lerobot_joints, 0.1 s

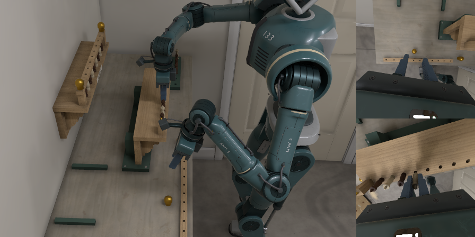R joints 78 16 -83 90 79 -94 73, 452 -14 208, 0 0 -100, 1 -100 0, 14. L joints 10 35 9 129 44 -115 9, 397 329 223, 35 -5 -94, -17 -99 -1, 36. Torso joints 485. Base. Camera 376 1169 1094, 1 -77 -64, -100 -3 2
{"right_j1.pos": 78.0, "right_j2.pos": 16.0, "right_j3.pos": -82.6, "right_j4.pos": 90.5, "right_j5.pos": 78.6, "right_j6.pos": -94.1, "right_j7.pos": 73.0, "right_grip.pos": 13, "left_j1.pos": 10.2, "left_j2.pos": 35.0, "left_j3.pos": 8.6, "left_j4.pos": 128.9, "left_j5.pos": 43.7, "left_j6.pos": -114.9, "left_j7.pos": 9.4, "left_grip.pos": 33, "t1.pos": 484.6, "forward.pos": 0.0, "left.pos": 0.0, "turn_left.pos": 0.0}

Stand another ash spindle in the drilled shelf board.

{"right_j1.pos": 77.6, "right_j2.pos": 16.1, "right_j3.pos": -82.8, "right_j4.pos": 90.4, "right_j5.pos": 78.2, "right_j6.pos": -93.8, "right_j7.pos": 72.9, "right_grip.pos": 0, "left_j1.pos": 10.2, "left_j2.pos": 35.0, "left_j3.pos": 8.6, "left_j4.pos": 128.9, "left_j5.pos": 43.7, "left_j6.pos": -114.9, "left_j7.pos": 9.4, "left_grip.pos": 33, "t1.pos": 484.6, "forward.pos": 0.0, "left.pos": -0.1, "turn_left.pos": 0.0}
